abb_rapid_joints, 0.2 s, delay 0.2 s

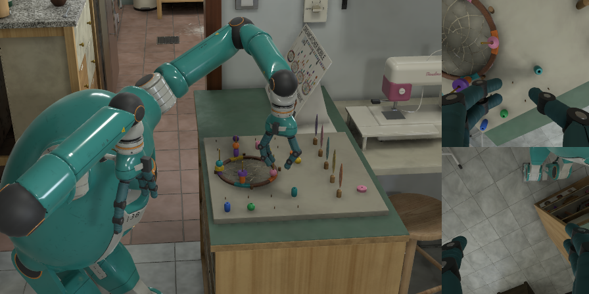R joints 123 98 -49 142 136 -102 -10, 262 -238 1055, 0 0 -100, 0 100 0, 126, tips 0 -75 146, 12 74 147, -12 74 147. L joints 141 84 -108 116 -68 79 44, 451 247 951, -1 -2 -100, 98 -17 -1, 34, tips 0 26 145, 12 -25 147, -12 -25 147. Torso joints 391. Base. Camera 854 -1262 1826, -31 82 -47, 94 35 -1
T_ROB_R: MoveAbsJ [123.4,98.1,-49.5,141.6,136.0,-101.5,-9.7], vmax, fine, tool0;
T_ROB_R: g_MoveTo 126.1;
T_ROB_R: Set_thumb [0.0,-74.9,145.6];
T_ROB_R: Set_index [11.5,73.6,146.7];
T_ROB_R: Set_middle [-11.5,73.6,146.7];
T_ROB_L: MoveAbsJ [140.6,84.2,-107.6,115.5,-67.7,78.6,43.5], vmax, fine, tool0;
T_ROB_L: g_MoveTo 34.3;
T_ROB_L: Set_thumb [0.0,26.3,145.3];
T_ROB_L: Set_index [11.5,-25.3,146.6];
T_ROB_L: Set_middle [-11.5,-24.9,146.5];
Set_torso [391.4];
Set_base [0.0,0.0,0.0];

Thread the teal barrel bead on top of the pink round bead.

T_ROB_R: MoveAbsJ [123.4,98.1,-49.4,141.6,136.1,-101.5,-9.7], vmax, fine, tool0;
T_ROB_L: MoveAbsJ [133.0,78.1,-108.4,107.4,-71.6,72.5,40.0], vmax, fine, tool0;
T_ROB_L: g_MoveTo 34.5;
T_ROB_L: Set_thumb [0.0,26.3,145.2];
T_ROB_L: Set_middle [-11.5,-25.0,147.0];
